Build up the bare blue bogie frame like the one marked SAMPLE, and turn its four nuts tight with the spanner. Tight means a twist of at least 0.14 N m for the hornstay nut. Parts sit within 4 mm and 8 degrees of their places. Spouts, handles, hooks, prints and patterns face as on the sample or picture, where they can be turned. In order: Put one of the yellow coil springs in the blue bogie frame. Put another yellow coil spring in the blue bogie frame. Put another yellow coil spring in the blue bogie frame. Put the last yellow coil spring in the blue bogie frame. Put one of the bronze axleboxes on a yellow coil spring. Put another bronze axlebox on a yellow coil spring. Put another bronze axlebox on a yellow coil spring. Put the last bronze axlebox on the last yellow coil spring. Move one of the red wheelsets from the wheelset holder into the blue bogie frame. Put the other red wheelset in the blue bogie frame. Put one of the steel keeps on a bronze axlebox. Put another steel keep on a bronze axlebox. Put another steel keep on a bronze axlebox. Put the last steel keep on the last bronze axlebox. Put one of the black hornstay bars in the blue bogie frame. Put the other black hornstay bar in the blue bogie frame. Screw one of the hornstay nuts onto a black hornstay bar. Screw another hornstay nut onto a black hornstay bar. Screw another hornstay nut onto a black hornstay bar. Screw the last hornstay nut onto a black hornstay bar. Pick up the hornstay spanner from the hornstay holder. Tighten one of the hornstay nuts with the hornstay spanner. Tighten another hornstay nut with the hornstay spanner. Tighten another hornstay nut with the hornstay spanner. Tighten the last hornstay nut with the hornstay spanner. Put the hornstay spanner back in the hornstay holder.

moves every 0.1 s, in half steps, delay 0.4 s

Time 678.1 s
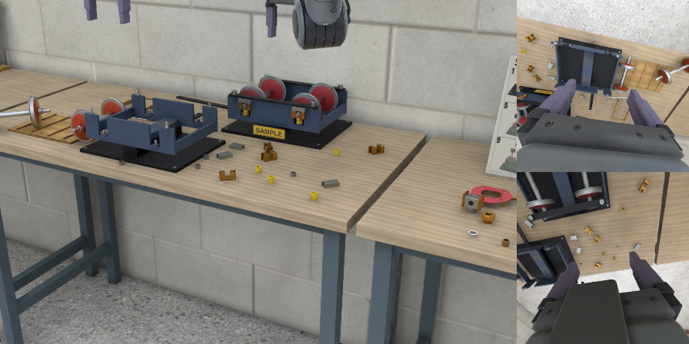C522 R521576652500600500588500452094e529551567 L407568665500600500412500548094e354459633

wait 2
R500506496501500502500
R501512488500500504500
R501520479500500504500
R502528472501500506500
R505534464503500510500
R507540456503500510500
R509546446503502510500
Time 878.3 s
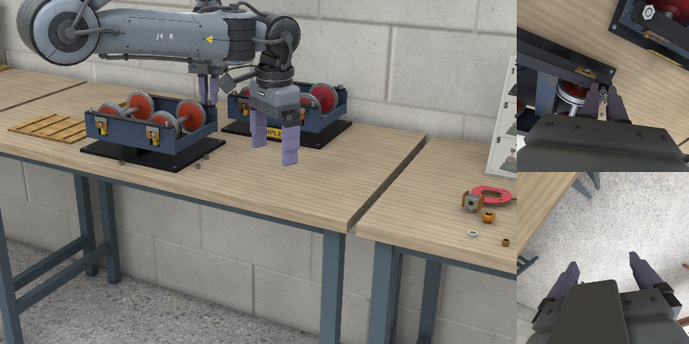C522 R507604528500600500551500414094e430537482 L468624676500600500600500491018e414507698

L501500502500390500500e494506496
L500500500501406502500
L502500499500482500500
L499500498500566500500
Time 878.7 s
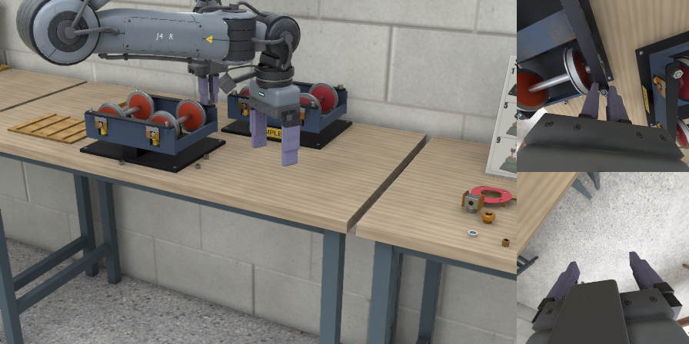C522 R507604528500600500551500414094e430537482 L468624676500600499573501568018e411510697

L499500498500604500500
L499500498500610500500
L499500498500610500500e512488507
L499502498499610498500
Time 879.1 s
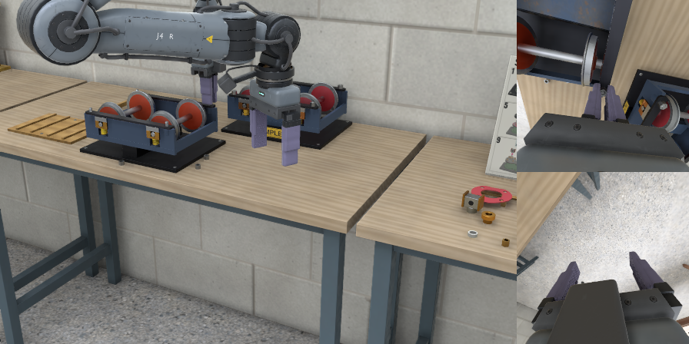C522 R507604528500600500551500414094e430537482 L468624676500600500570500571012e411510697

L499502498499610498500
L499502498500610500500
L499502498500610500500e518488505
L499502498500610500500
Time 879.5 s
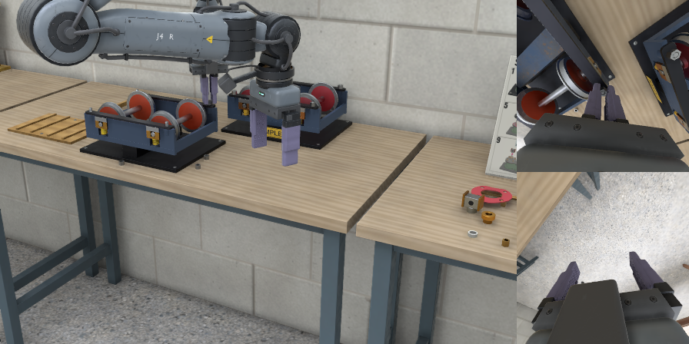C522 R507604528500600500551500414094e430537482 L468624676500600499600500496012e413508698

L499502498500610500500
L499502498499610498500
L498502496499610498500
L498502496500610500500e516486505
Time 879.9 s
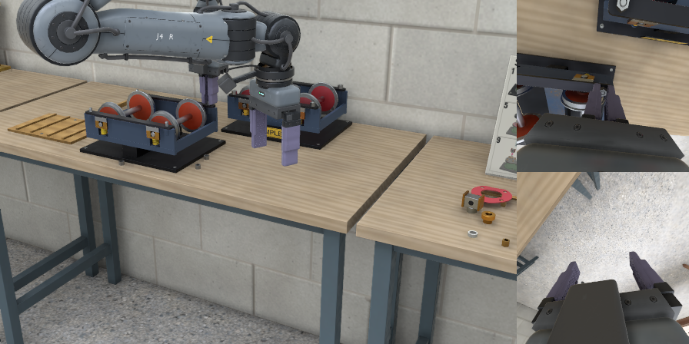C522 R507604528500600500551500414094e430537482 L468624676500600500572500430012e416505699

L498502496500610500500
L499502498500610500500
L499502498500612500500
L499502498500610500500
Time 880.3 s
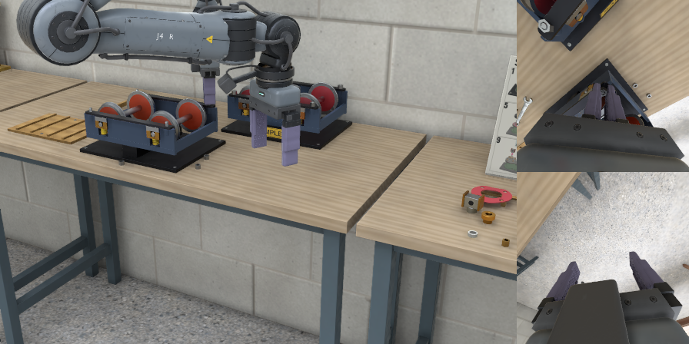C522 R507604528500600500551500414094e430537482 L468624676500600500496500400012e419503700

L499502498498610501500e520484504
L499502498498602501506
L499502498500564500500
L499502498500522500500
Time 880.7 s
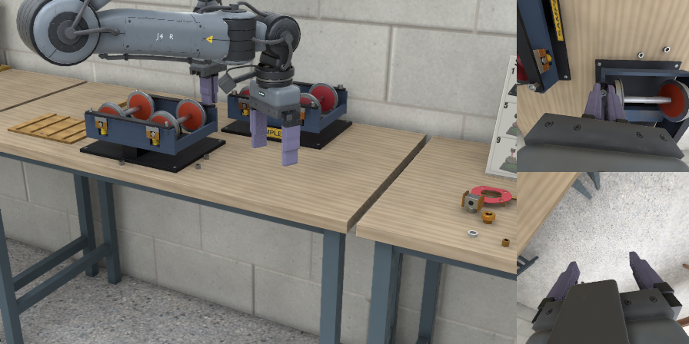C522 R507604528500600500551500414094e430537482 L468624676500600500423500436012e422500700

hold
hold
hold
hold
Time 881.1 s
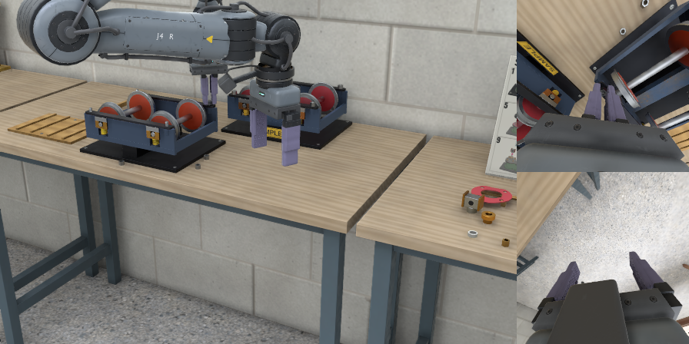C522 R507604528500600500551500414094e430537482 L468624676500600500402500481012e425498701

hold
L500498500500456500500
L500498500500412500500
L498500501500398500500
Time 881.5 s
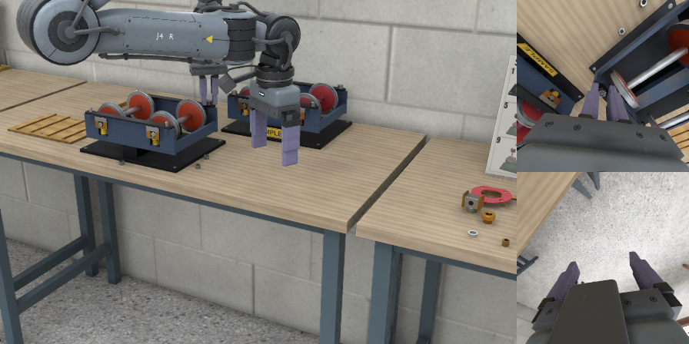C522 R507604528500600500551500414094e430537482 L468625676500600500402500480018e425499701

L500500500500398500500
L500500500501396502500e490508498
L500500500501396502500
L502500499500398500500
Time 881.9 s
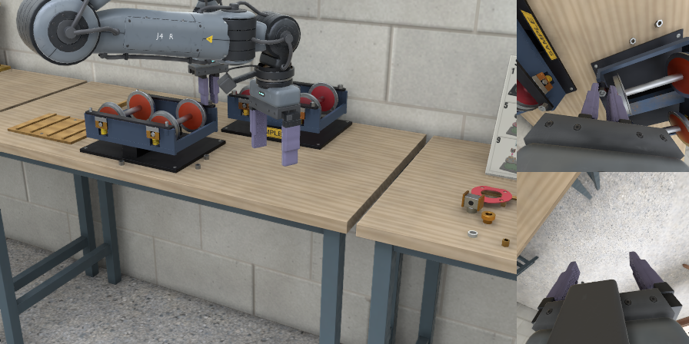C522 R507604528500600500551500414094e430537482 L468624676500600500425500434018e422500700

L498500501500398500500
L498500501501396502500
L500500500501396502500
L502500499500398500500e492506497
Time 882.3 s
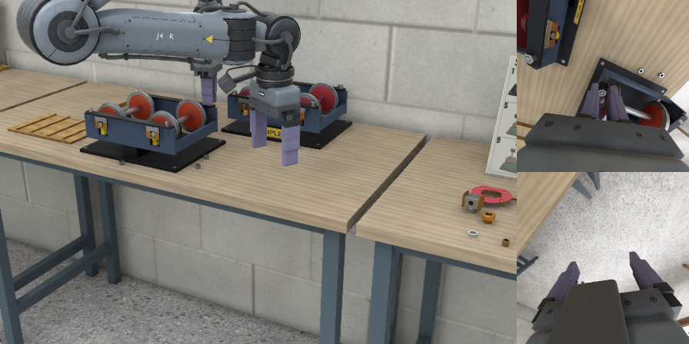C522 R507604528500600500551500414094e430537482 L468624676500600500493500400018e419503700

L500500500500398500500
L500500500501398502500
L500500500501396502491
L500500500500396500500
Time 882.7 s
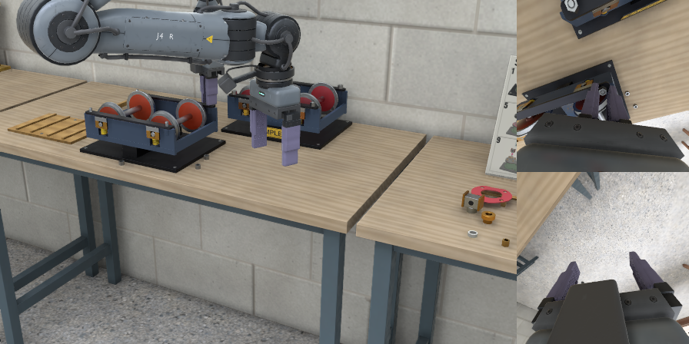C522 R507604528500600500551500414094e430537482 L468624676500600500566500425018e416505699

L499500503500410500500
L500500500500484500500
L502500499500562500500e512490505
L499500498500598500500
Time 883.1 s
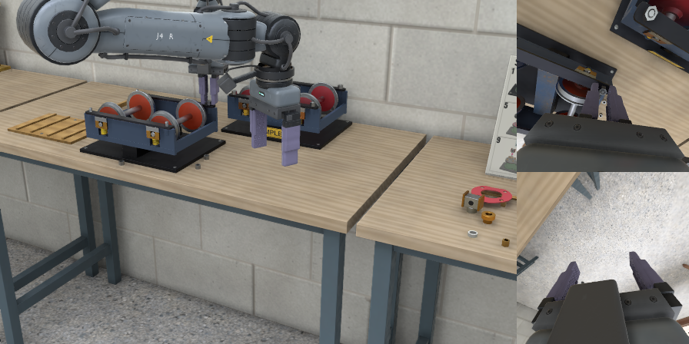C522 R507604528500600500551500414094e430537482 L468624676500600499600500493018e414508698

L499500498500604500500
L499500498500604500500
L499500498500602500500
L499500498499602498500e512486505
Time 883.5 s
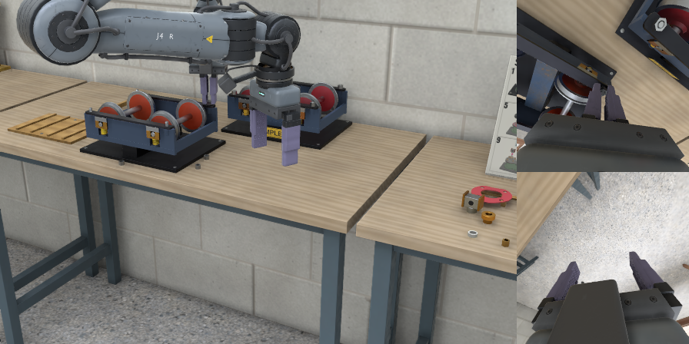C522 R507604528500600500551500414094e430537482 L468624676500600500595500469012e415507698

L499500498499604498500
L499500498500604500500
L499500498500604500500
L499500498500604500500
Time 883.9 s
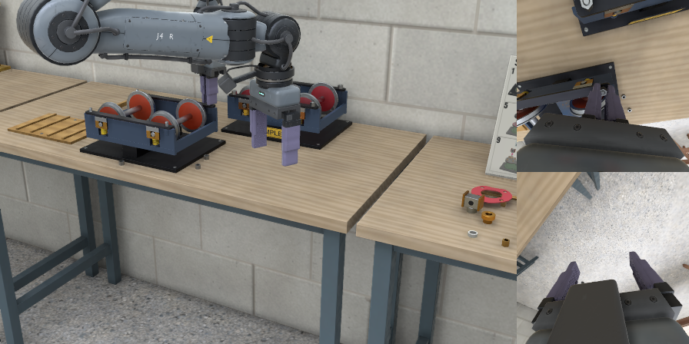C522 R507604528500600500551500414094e430537482 L468624676500600500545500411012e417504699

L499500498498604501500e518486505
L499502498498604501500
L499502498499602498500
L498502496499602498500
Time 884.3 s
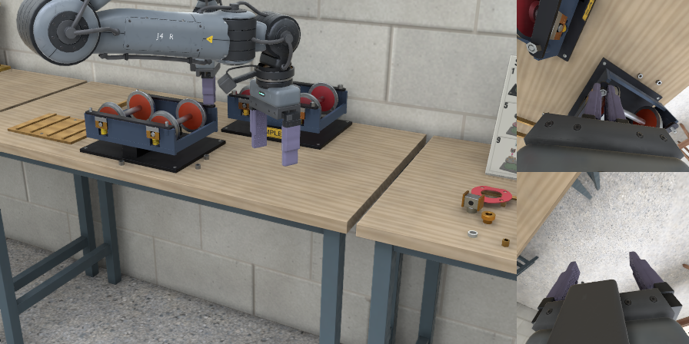C522 R507604528500600500551500414094e430537482 L468624676500600500469500405012e419502700

L498502496500596500510
L498500496498560501506
L498500496498522501500
hold
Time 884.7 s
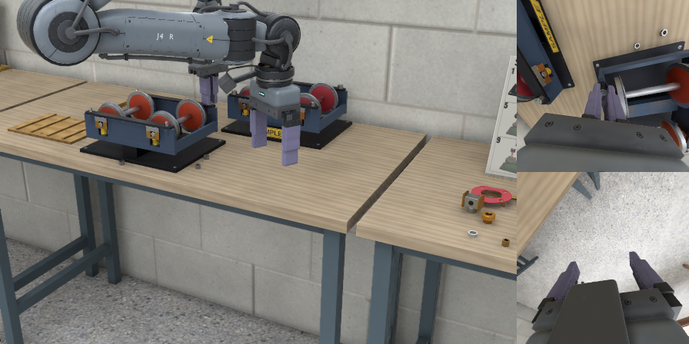C522 R507604528500600500551500414094e430537482 L468624676501600500411501455012e422500701

L503500501
hold
hold
hold
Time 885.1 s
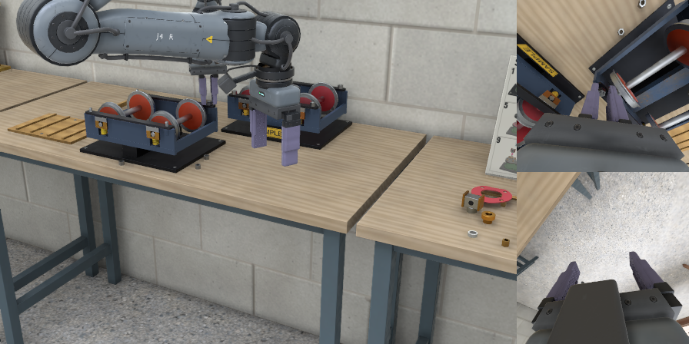C522 R507604528500600500551500414094e430537482 L468625676500600499402500481018e424499701

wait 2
L500500500500456500500e499504498
L498500501501412502500
L498500501501398502500
L500500500500398500500
